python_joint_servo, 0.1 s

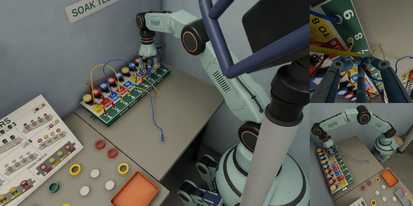R joints 15 42 57 12 84 -143, 555 -108 85, -19 21 -96, -56 78 28, 5, tips 0 -10 145, 10 5 146, -9 5 146. Torso joints 169. Base. Camera -3 489 781, 43 -49 -76, -77 -64 -3
arm.servo_j([0.258, 0.738, 0.998, 0.205, 1.461, -2.504])
arm.gripper.move(0.005)
arm.move_thumb(0.000, -0.010, 0.145)
arm.move_index(0.010, 0.005, 0.146)
arm.move_middle(-0.009, 0.005, 0.146)
torso.move(0.169)
base.move(0.000, 0.000, 0.000)

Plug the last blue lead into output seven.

arm.servo_j([0.256, 0.741, 1.002, 0.205, 1.453, -2.504])
arm.gripper.move(0.013)
arm.move_thumb(0.000, 0.008, 0.133)
arm.move_index(-0.015, -0.009, 0.128)
arm.move_middle(0.016, -0.010, 0.127)
